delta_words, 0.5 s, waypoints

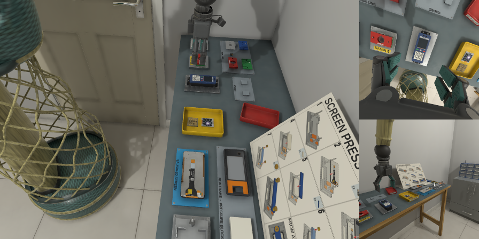R 88 523 771, -1 100 -1, -7 -1 -100, 90. Base. Camera 680, 2 77 64, 100 -3 0

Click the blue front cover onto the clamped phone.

done
